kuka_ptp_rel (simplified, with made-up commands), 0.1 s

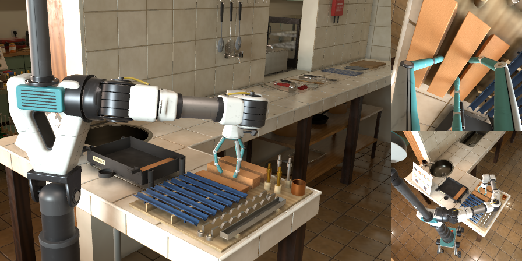R joints 74 70 -82 79 -94 82 38, 522 -473 45, 0 0 -100, -87 49 0, 69, tips 0 -45 199, 33 20 200, -33 20 200. Torso joints 465. Base. Camera -1115 -669 743, 93 20 -31, 21 -98 2

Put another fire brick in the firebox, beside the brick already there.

PTP_REL {A1 0.00, A2 0.04, A3 0.01, A4 0.07, A5 -0.01, A6 0.00, A7 0.04}
GRIP(30.9)
SET_thumb({thumb_x 0.0, thumb_y 9.0, thumb_z -2.6})
SET_index({index_x -8.3, index_y -5.7, index_z -3.2})
SET_middle({middle_x 9.1, middle_y -5.7, middle_z -3.1})
